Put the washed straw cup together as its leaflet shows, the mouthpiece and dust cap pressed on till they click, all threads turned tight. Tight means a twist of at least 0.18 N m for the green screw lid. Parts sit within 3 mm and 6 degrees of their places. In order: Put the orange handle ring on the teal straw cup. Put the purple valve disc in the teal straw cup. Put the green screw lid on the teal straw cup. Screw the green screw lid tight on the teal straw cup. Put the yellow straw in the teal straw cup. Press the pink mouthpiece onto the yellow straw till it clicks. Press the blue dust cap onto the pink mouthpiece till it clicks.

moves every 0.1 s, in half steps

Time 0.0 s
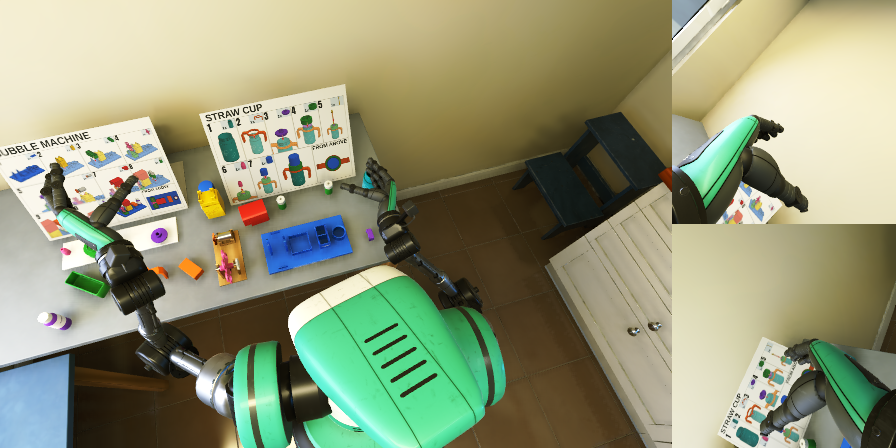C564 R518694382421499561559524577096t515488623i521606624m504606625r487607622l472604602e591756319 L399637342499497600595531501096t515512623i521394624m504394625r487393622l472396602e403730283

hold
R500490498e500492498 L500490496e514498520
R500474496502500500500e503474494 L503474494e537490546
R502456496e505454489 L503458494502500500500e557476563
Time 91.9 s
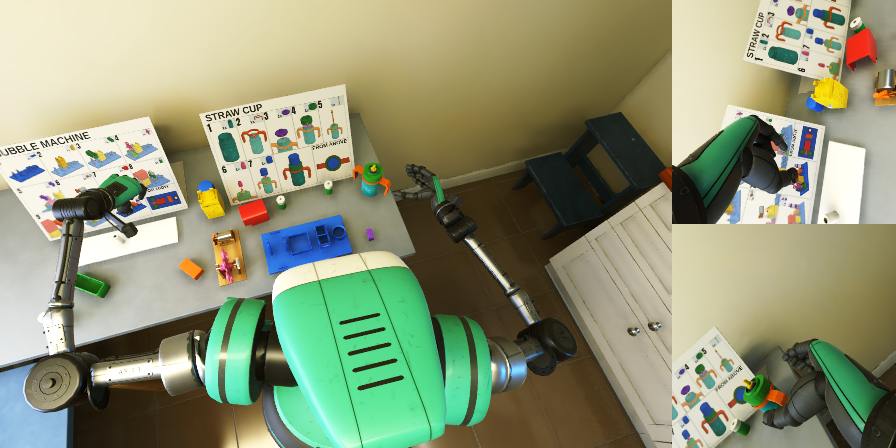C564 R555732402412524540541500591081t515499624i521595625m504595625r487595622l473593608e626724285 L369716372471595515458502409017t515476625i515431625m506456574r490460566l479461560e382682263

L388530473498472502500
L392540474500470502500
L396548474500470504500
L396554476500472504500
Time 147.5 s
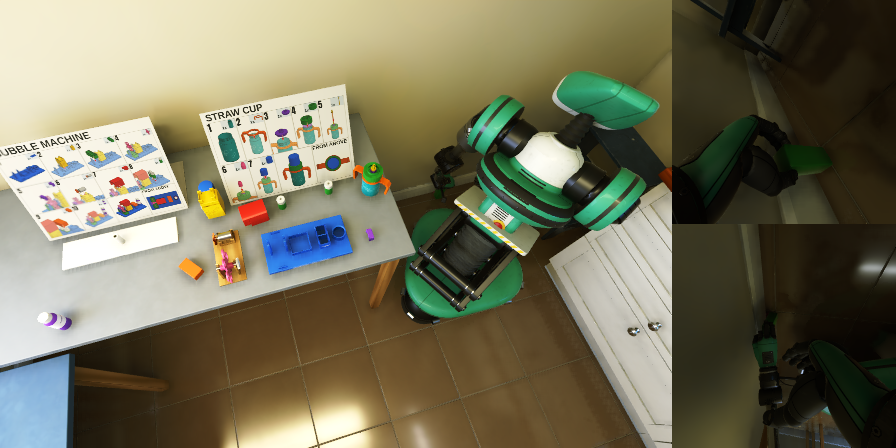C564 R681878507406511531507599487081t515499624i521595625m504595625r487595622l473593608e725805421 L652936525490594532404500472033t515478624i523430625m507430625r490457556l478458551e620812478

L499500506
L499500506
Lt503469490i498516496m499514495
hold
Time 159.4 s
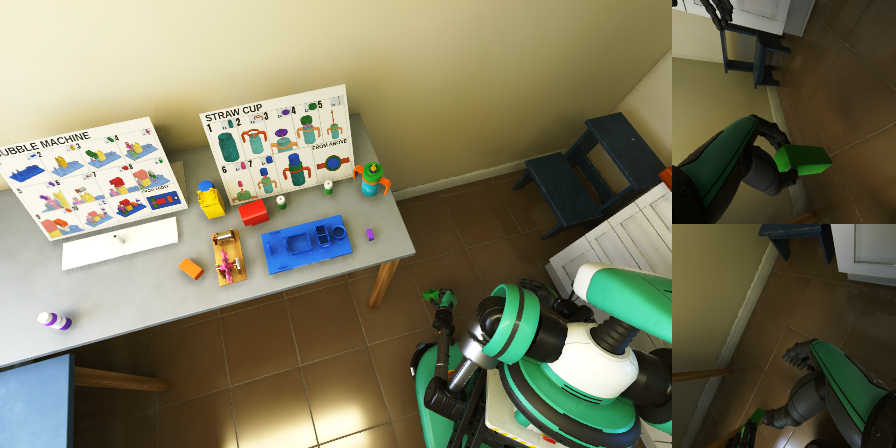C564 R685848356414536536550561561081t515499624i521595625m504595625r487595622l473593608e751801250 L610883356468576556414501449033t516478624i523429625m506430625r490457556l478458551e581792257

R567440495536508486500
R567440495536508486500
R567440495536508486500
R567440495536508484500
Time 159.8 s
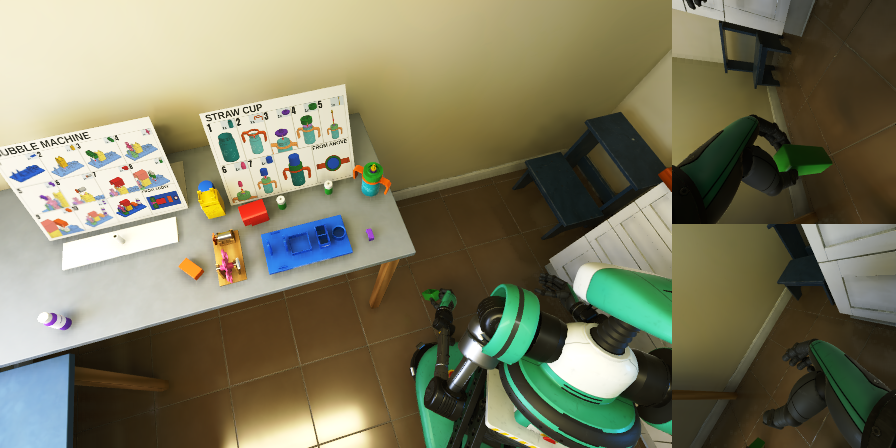C564 R699836355419534548559538571081t515499624i521595625m504595625r487595622l473593608e755796239 L610883356468576556414501449033t516478624i523429625m506430625r490457556l478458551e581792257

R569440496536508484500
R567440495534508486500
R567442495534510486500 Lt501469490
R565442497534510486500
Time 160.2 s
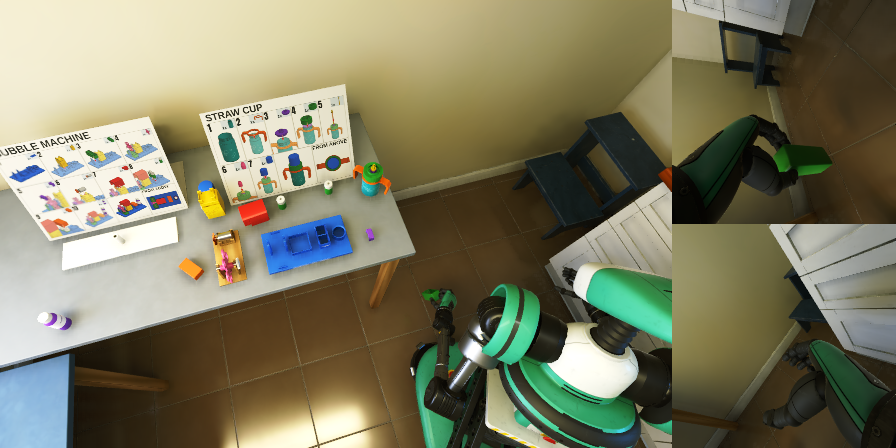C564 R711825355425530559565517574081t515499624i521595625m504595625r487595622l473593608e754792228 L610883356468576556414501449033t515477624i523429625m506429625r490457556l478458551e581792257

R557454496529508489500
R543466497523506493500
R524482499513504495500
hold
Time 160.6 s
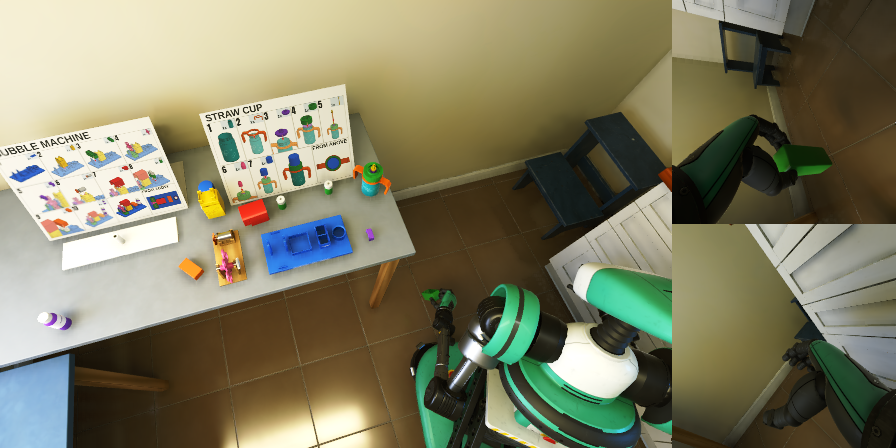C564 R720817355429525566568500573081t515499624i521595625m504595625r487595622l473593608e750792223 L610883356468576556414501449033t514477624i523430625m506429625r490457556l478458551e581792257

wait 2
Lt503470490
hold
R500494500 L500496500
R500486500e500490500 L502488502e500492500
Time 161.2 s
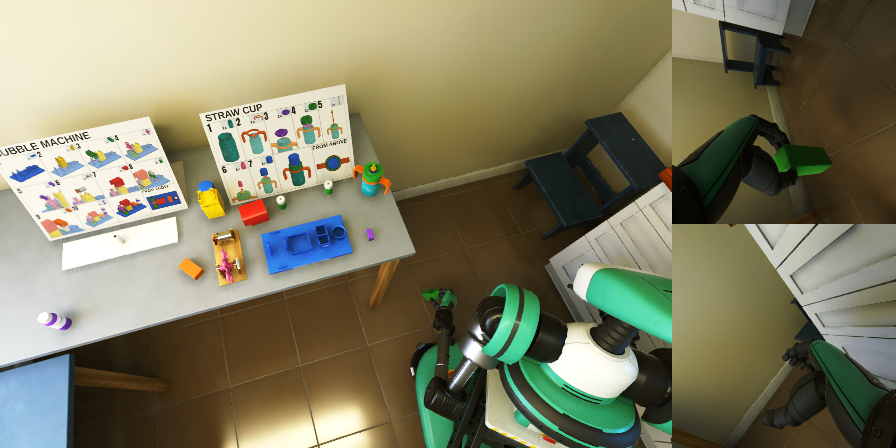C564 R720816355429525566568500573081t515499624i521595625m504595625r487595622l473593608e749792223 L611883356468576556414501449033t514477624i523430625m506429625r490457556l478458551e581792257

R500478500502500500500e498480500 L502478502e498484500
R500470500e494472501 L502470502502500498500e498476500
R500468500e494466501 L500468500e498472500
R500460500e494458499 L500462502e498466500
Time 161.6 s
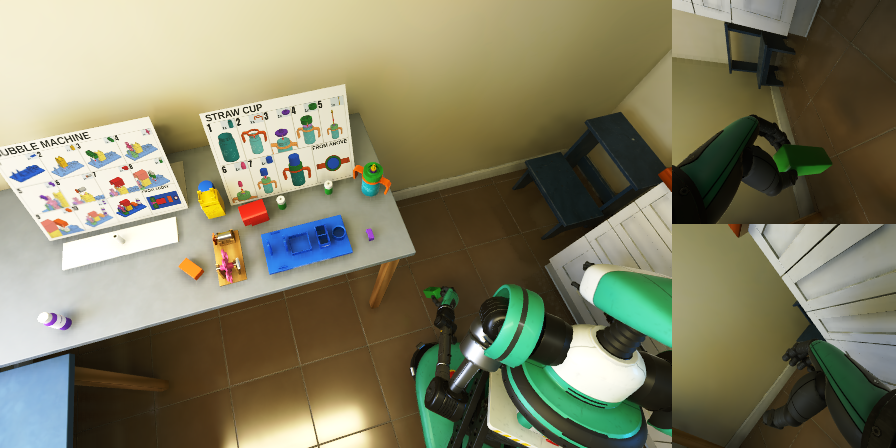C564 R720810355429524567568500573081t515499624i521595625m504595625r487595622l473593608e749787223 L611876357468576557414502449033t514477624i523430625m506429625r490457556l478458551e581788257

R500454500e494452499 L500456500e498460498
R500448500500500500500e496448500 L502448500e496456498
R500444500e498446500 L502444500e494454495
R500446498e498446500 L500444500500500500500e492454495
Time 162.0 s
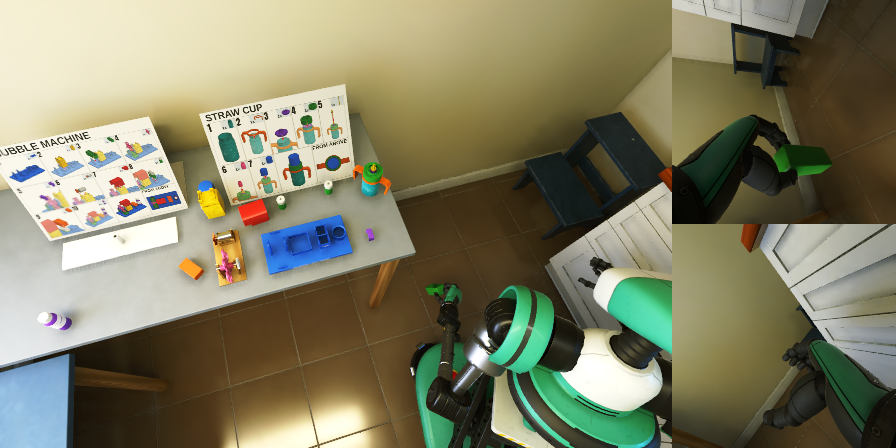C564 R720799355429524567568499573081t515499624i521595625m504595625r487595622l473593608e748777223 L611866357468576557414502449033t514477624i523430625m506429625r490457556l478458551e580779256

R500452498e496448500 L500452498e494456497
R500454500e496450500 L500454498e496458498
R498456500e496452502 L500458500e500460500
R500458500e496450502 L500458500e498460500
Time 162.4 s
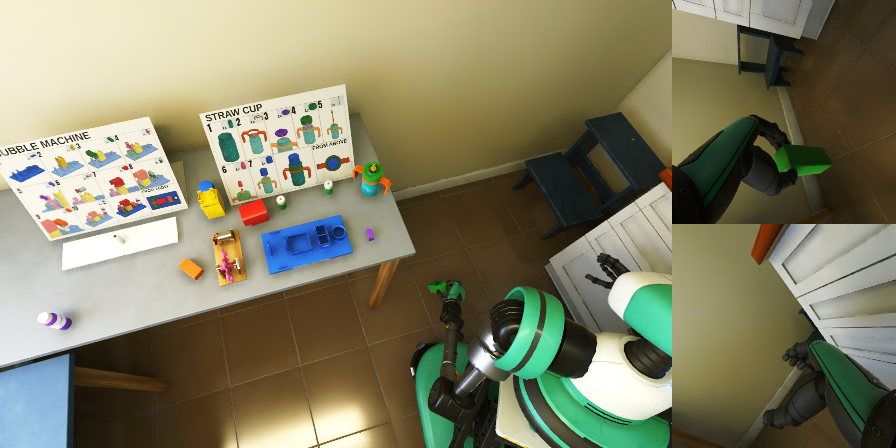C564 R720790355429524567568499573081t515499624i521595625m504595625r487595622l473593608e747767223 L611856357468576557414502449033t514477624i523430625m506429625r490457556l478458551e579771256

R500456500e496450502 L502456500e498458500
R500454500e498448502 L500452500e498458500
R500456500e498450502 L500456500e498458500
R500456500e498450500 L500456500e498458500
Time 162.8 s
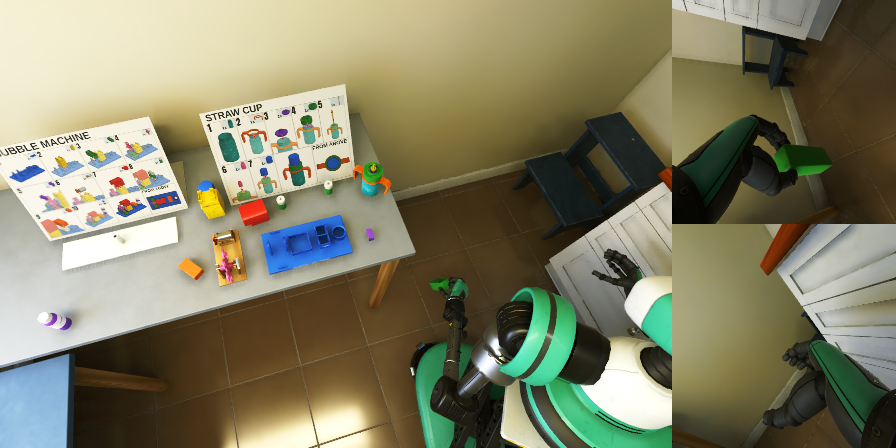C564 R720781355429524567568499573081t515499624i521595625m504595625r487595622l473593608e747756223 L611847357468576557414502449033t514477624i523430625m506429625r490457556l478458551e579762256

R500458500e496452500 L500456500t504470490e498458500
R498458498e496452500 L498458498e498458500
R500456498e498450500 L500456498e496458498
R500454500e498450502 L500454500e498458500
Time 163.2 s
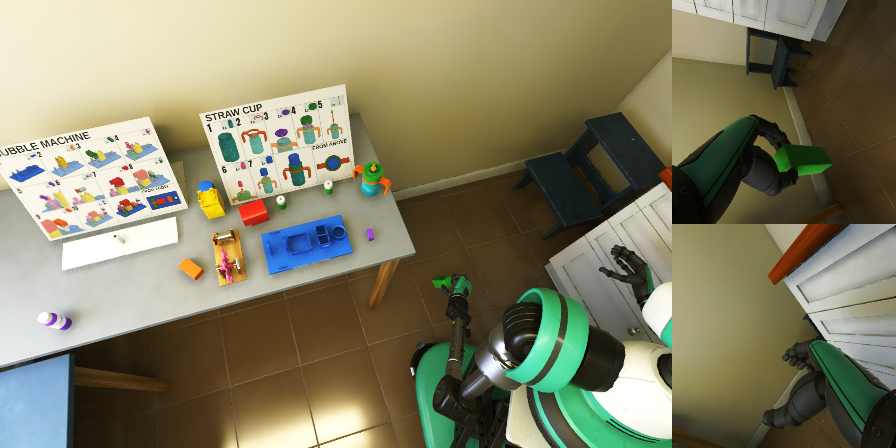C564 R720772355429524567568499573081t515499624i521595625m504595625r487595622l473593608e746746223 L611838357468576557414502449033t515478624i523429625m506429625r490457556l478458551e578754255

R500456500e498450502 L500456500e498458500
R500458500e496452502 L500458500e498458500
R500460500e498452502 L500458498e498458500
R500456500e498452502 L500456498e498458498
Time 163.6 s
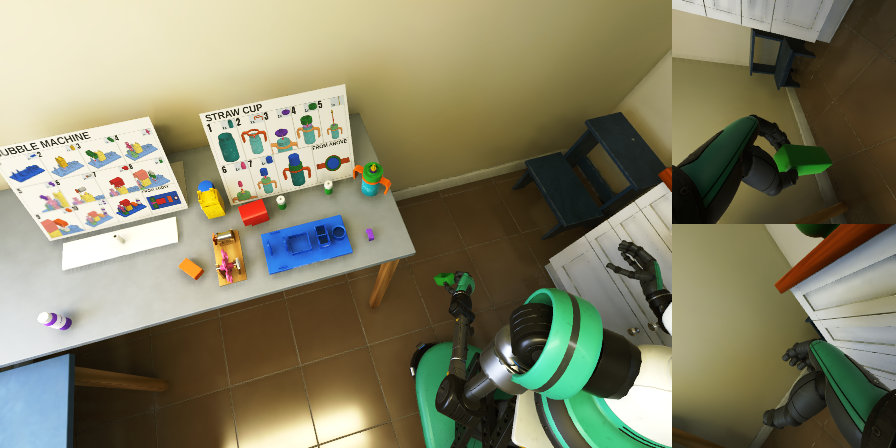C564 R720763355429524566568499573081t515499624i521595625m504595625r487595622l473593608e745736223 L611830357468576557414502449033t515478624i523429625m506429625r490457556l478458551e578745255

R500456500e498452500 L500456498e498458498
R500456500e498452500 L500456500e498458500
R500458500e498452502 L500458500e498458500
R500456500e498452500 L500454500e496458500
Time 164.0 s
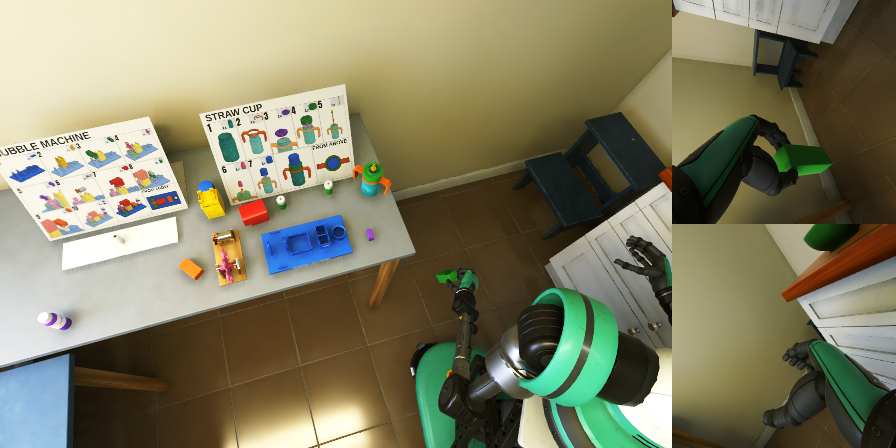C564 R720754355429524567568499573081t515499624i521595625m504595625r487595622l473593608e745727224 L611821357468576557414502449033t515478624i523429625m506429625r490457556l478458551e578737255

R500458500e498452500 L500456498e498458500
R500456500e498452500 L498456498e498456498
R500458498e500452500 L500458500e500458500
R500456500e500452500 L500456500e498458500
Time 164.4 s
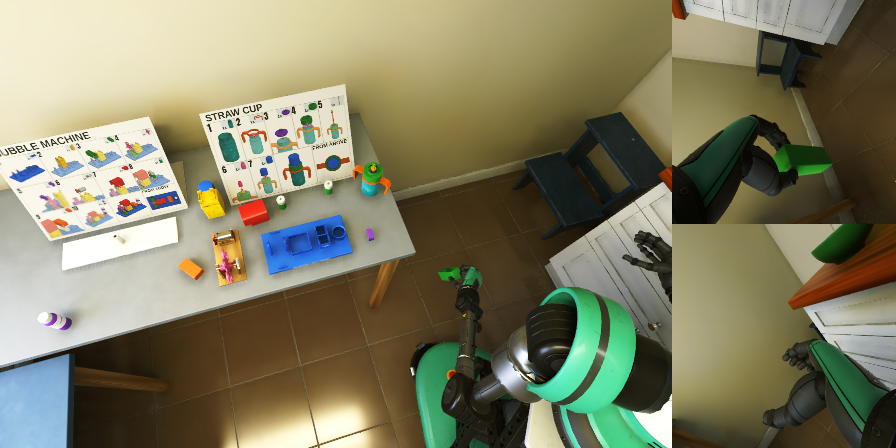C564 R720746355429524566568499573081t515499624i521595625m504595625r487595622l473593608e745717224 L611812357468576557414502449033t515478624i523429625m506429625r490457556l478458551e577728255

R500458500e500452500 L500454500e498458500
R500456500e500452502 L500456498e498456500
R500458498e498452500 L500458498498502502500e498456500
R500456500e500452500 L500456498e498456500
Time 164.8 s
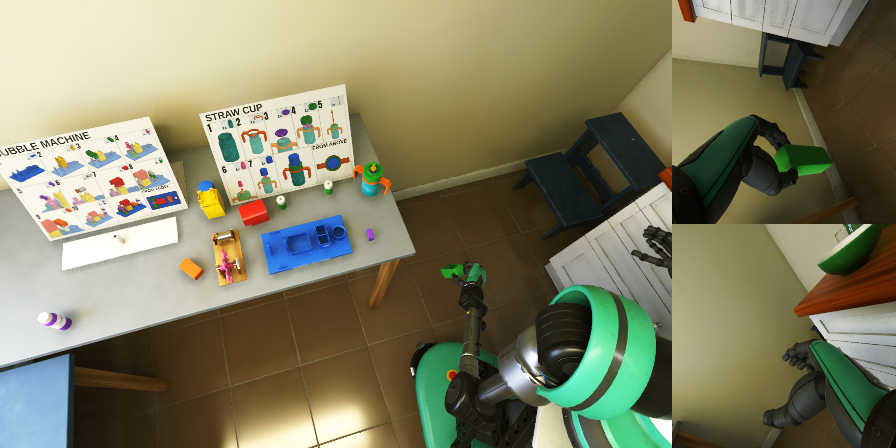C564 R720737355429524567568499573081t515499624i521595625m504595625r487595622l473593608e744707224 L611803357468576557414501450033t515478624i523429625m506429625r490457556l478458551e577720255

R498458500e498452502 L500456500500500500500e500456500
R498456500e500452502 L498456500e498456500
R500458500498500500500e500452500 L500458500e500456500
R502458500e500454502 L500458498e500456500
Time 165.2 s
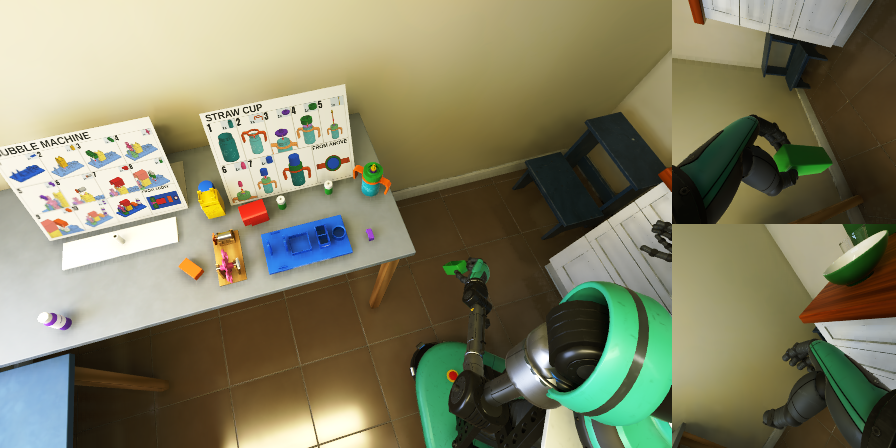C564 R720729355429524566568500573081t515499624i521595625m504595625r487595622l473593608e744698224 L611795357468576557414502449033t515478624i523429625m506429625r490457556l478458551e577711255

R500456500e498454500 L500456498e500456500
R500456500e498452500 L500456498e498456500
R500462500e500454502 L498460498e502456502
R500468500e498454504 L500466500498500500500e506458505
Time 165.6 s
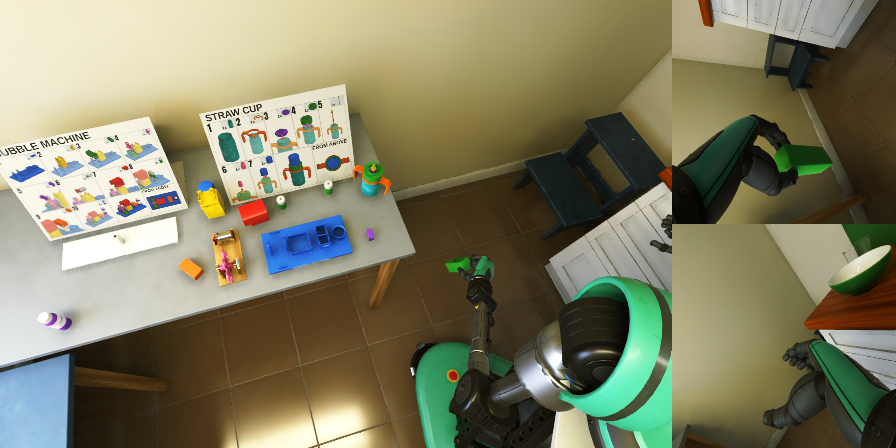C564 R720720355429525566568500573081t515499624i521595625m504595625r487595622l473593608e744688225 L610786356468576557414502449033t515478624i523429625m506429625r490457556l478458551e577702255

R500474500e498462504 L500474500e506466505
R500482500e500474502 L500482500e504476504
R498490500e500488500 L500490498e500488500
Re500496500 L500494500
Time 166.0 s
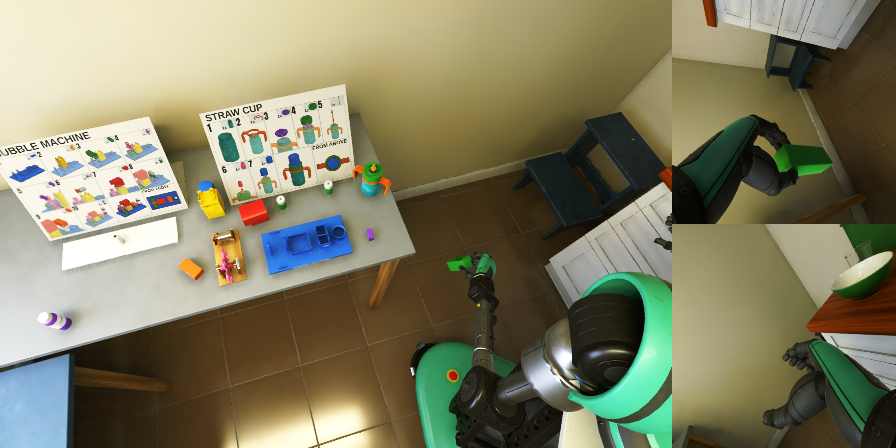C564 R720717355429525566568500573081t515499624i521595625m504595625r487595622l473593608e744682225 L611783356468576556414501449033t515478624i523429625m506429625r490457556l478458551e577697256

hold
hold
hold
hold
Le511502493
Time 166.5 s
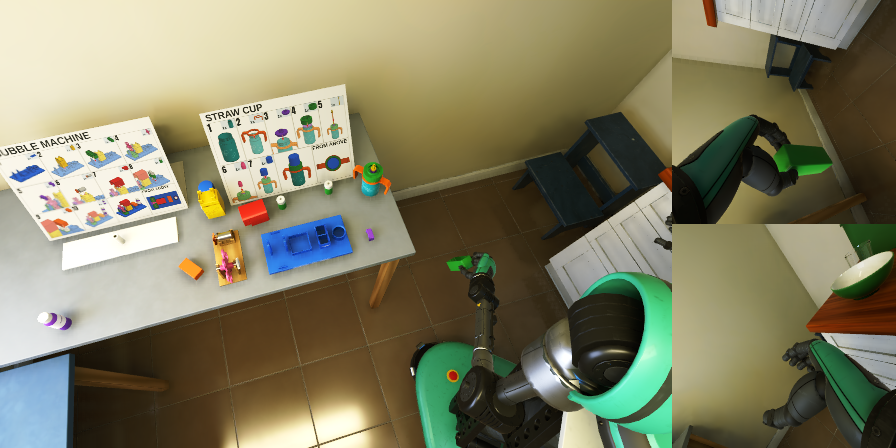C564 R720717355429525566568500573081t515499624i521595625m504595625r487595622l473593608e744682225 L610783356468576556414501449033t515478624i523429625m506429625r490457556l478458551e577697256

hold
Le519502490
hold
Le521502490
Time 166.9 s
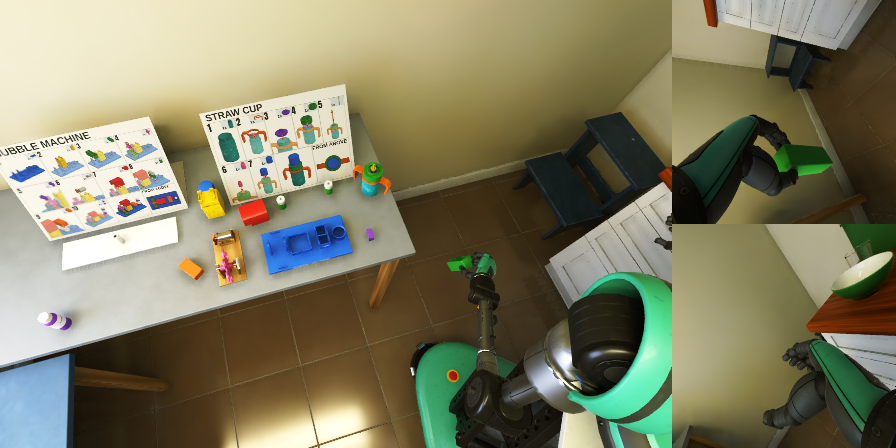C564 R720717355429525566568500573081t515499624i521595625m504595625r487595622l473593608e744682225 L611783356468576556414501450033t515478624i523429625m506429625r490457556l478458551e580697254

L498498502502500502500
Le523502491
L497478510500506502500
L496450520500512500500
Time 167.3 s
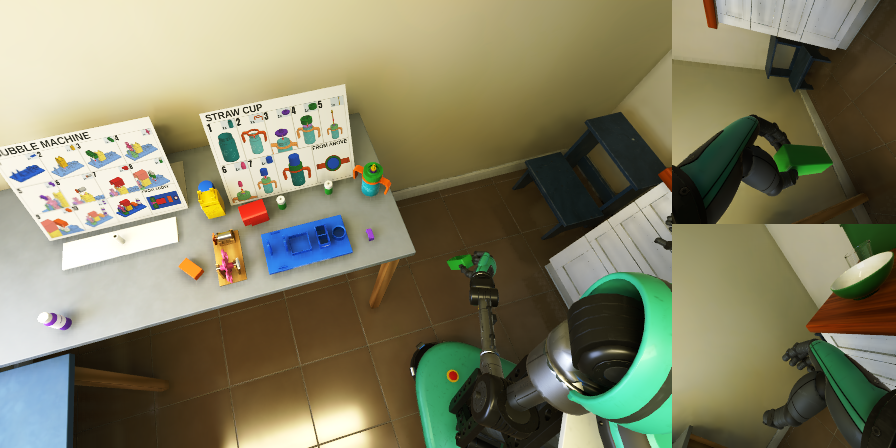C564 R720717355429525566568500573081t515499624i521595625m504595625r487595622l473593608e744683225 L610781357469576557412501452033t515478624i523429625m506429625r490457556l478458551e583697253

L490418535502522500500
L489400541502528500500e404478528
L487388545502532500500e391468542
R500500500 L487386541502532500500
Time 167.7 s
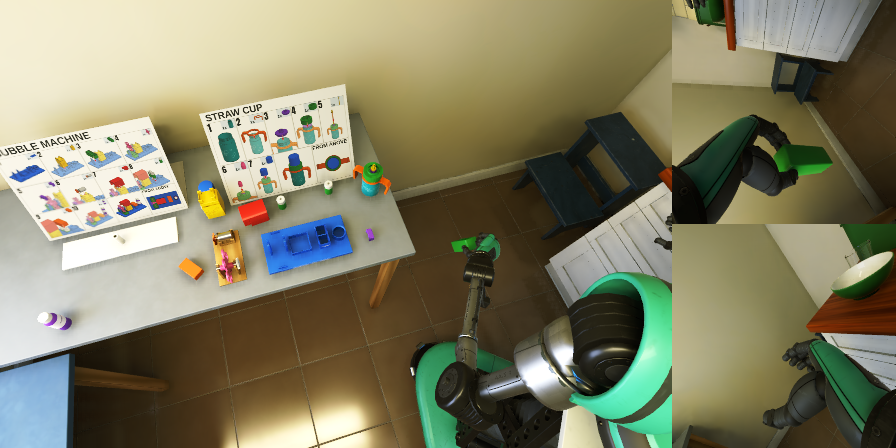C564 R719717355429525566568500573081t515499624i521595625m504595625r487595622l473593608e744682225 L609760365481575563405501470033t515478624i523429625m506429625r490457556l478458551e566693257

L486384539502534500500
L486382535502536500500t502470490i499516495m499513496e380424579
L485380530502536500500e388406584
L483380526500536500500e398388585
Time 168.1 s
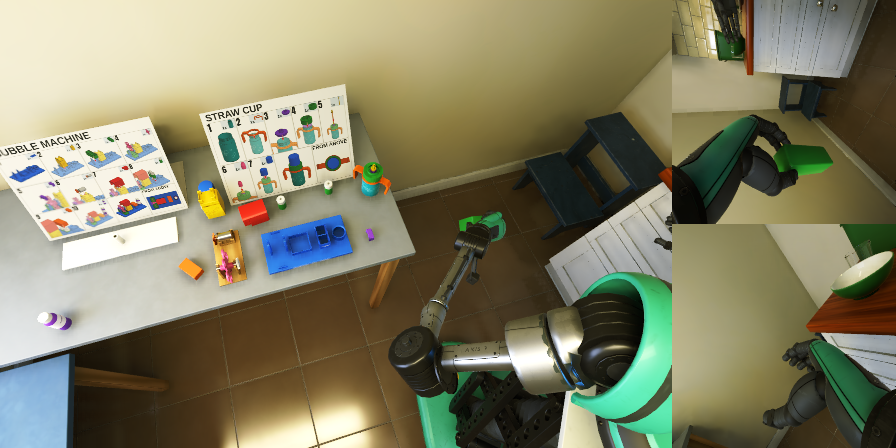C564 R720717355429525566568500573081t515499624i521595625m504595625r487595622l473593608e744683225 L608737371497574567400501494033t515477624i523429625m506429625r490457556l478458551e543679271

L483380524500536500500e417386575
L483380522500536500500t502469489m500514495e446410550
L484378516502538500500e469440525
L485378512502538498500
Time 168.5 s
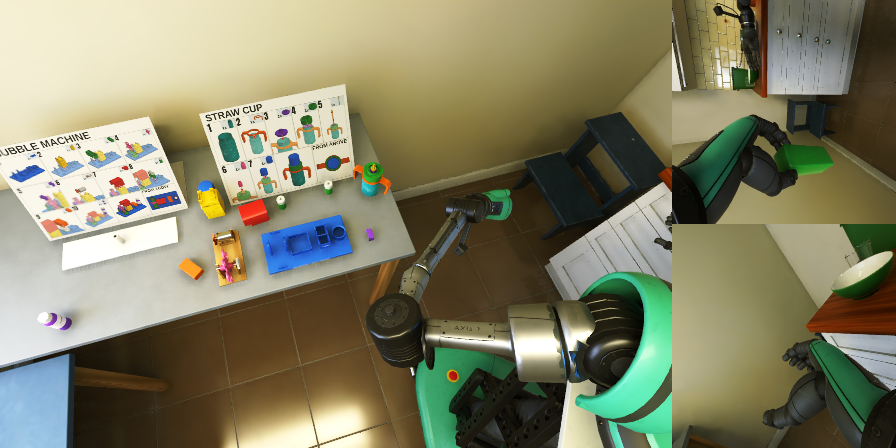C564 R720717355429525566568500573081t515499624i521595625m504595625r487595622l473593608e744683225 L606713373515574566402501521033t514477624i523429625m506429625r490457556l478458551e530661281

L487392507502534498500
L487414507500526500500
L491448505500516500500
L495476506
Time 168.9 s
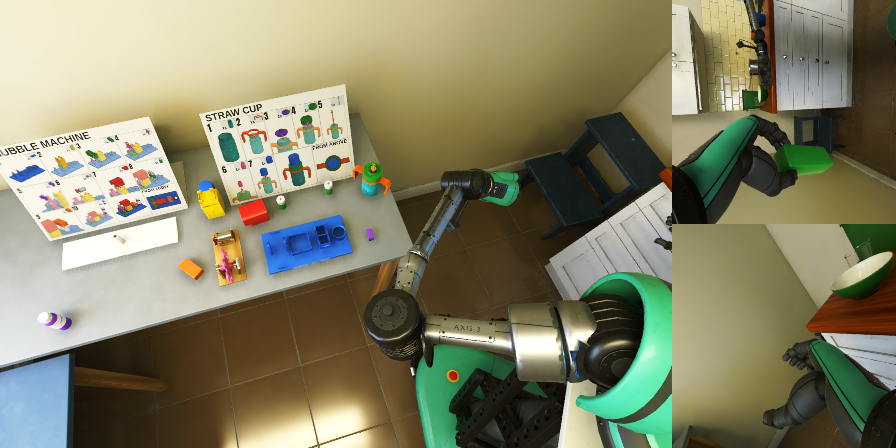C564 R720717355429525566568500573081t515499624i521595625m504595625r487595622l473593608e744683225 L605698374526574563407501537033t514477624i523430625m507429625r490457556l478458551e529658283

L498494502500502500500t504468489i499517495m499515495
hold
hold
Lt504469490i498516495
